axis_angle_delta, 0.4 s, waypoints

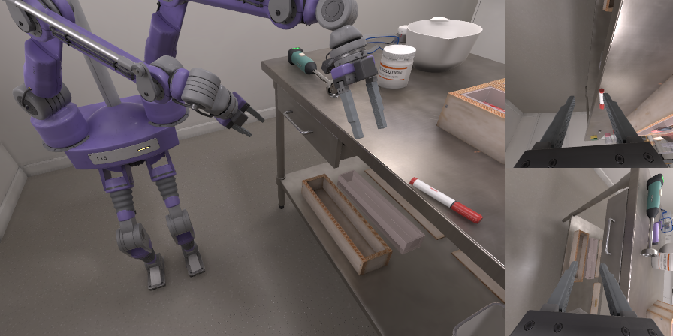R 301 402 158, -37 58 -73, -5 77 64, 43. L 562 572 249, 52 10 -85, -16 99 2, 54. Camera 986 192 583, -75 21 -63, 33 94 -8

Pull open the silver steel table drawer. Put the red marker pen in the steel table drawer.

right position: -4.4 7.9 -4.7; rotation: 0.86 0.44 0.26 9.1; gripper: 3.6
left position: 5.9 4.1 -2.2; rotation: 0.07 -0.96 0.26 7.0; gripper: 4.9
